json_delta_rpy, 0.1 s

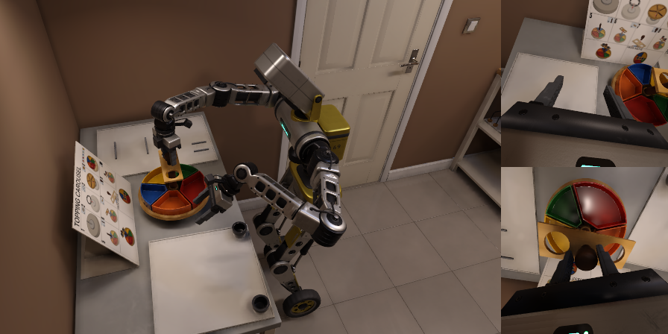R 556 -1 227, 0 0 -100, -44 90 0, 43. L 495 283 238, 72 -5 -69, -8 -100 0, 76. Base. Camera 579 1116 1188, -21 -71 -68, -97 26 3

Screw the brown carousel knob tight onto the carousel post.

{"right": {"rotation": {"roll": 0.0, "pitch": 0.0, "yaw": 0.2}, "grip": 0.03}}
